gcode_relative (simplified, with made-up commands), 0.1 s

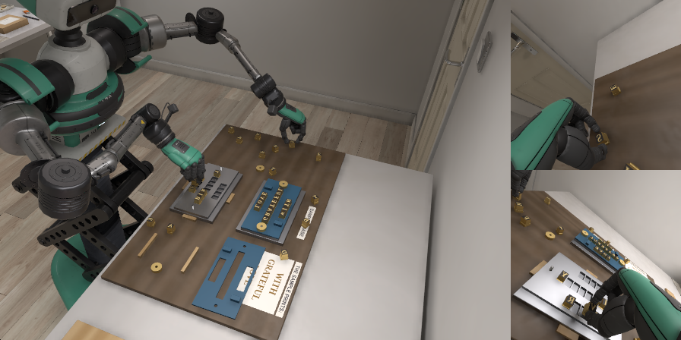R 402 -18 65, 9 1 -100, 100 -2 9, 3, tips 16 34 124, 16 59 126, 6 45 63, -10 43 56, -22 42 51. L 597 311 40, 0 0 -100, -91 -42 0, 10, tips 15 -29 124, 15 -65 126, 7 -43 74, -10 -40 66, -21 -39 60. Base. Camera 859 -797 832, -26 73 -63, 93 36 3

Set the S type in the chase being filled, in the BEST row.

T1 G91 G1 X0.6 Y-0.3 Z-1.9 A0.0 B0.0 C0.0 S0.1
T2 G91 G1 X0.0 Y0.0 Z0.0 A0.0 B0.0 C0.0 S10.7
